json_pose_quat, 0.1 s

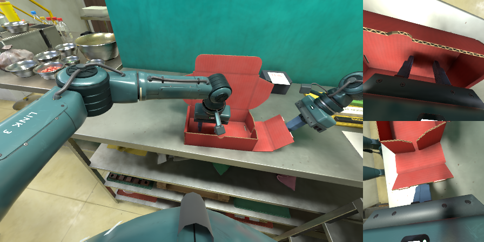R 496 -335 46, 4 48 -88, 100 -7 1, 0. L 512 -71 17, 22 -1 -98, 7 100 0, 50. Base. Head 4 44. Camera 109 6 435, 72 5 -69, 6 -100 0
{"right": {"position": [0.496, -0.335, 0.046], "rotation": [0.166, -0.707, -0.663, -0.183], "gripper": 0.000}, "left": {"position": [0.512, -0.071, 0.017], "rotation": [0.111, 0.034, 0.993, -0.003], "gripper": 0.050}, "base": [0.000, 0.000, 0.000], "head": [0.063, 0.763]}

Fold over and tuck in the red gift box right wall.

{"right": {"position": [0.497, -0.330, 0.034], "rotation": [0.221, -0.690, -0.646, -0.240]}, "left": {"position": [0.512, -0.070, 0.005], "rotation": [0.109, 0.034, 0.993, -0.001]}}
